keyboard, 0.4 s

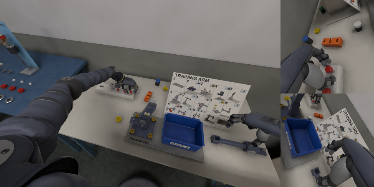R 390 449 188, 0 100 0, -44 0 90, 70, tips 15 4 124, 24 89 126, 7 89 125, -10 40 66, -22 39 59. L -68 650 591, 0 100 0, -97 0 -25, 34, tips 15 -22 124, 23 -71 125, 6 -71 126, -10 -40 66, -22 -39 60. Base. Head 19 48. Camera 720, 0 75 66, 100 0 0

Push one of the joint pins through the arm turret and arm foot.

L> x9 thumb 0 -5 0 index 0 3 0 middle 0 5 -1
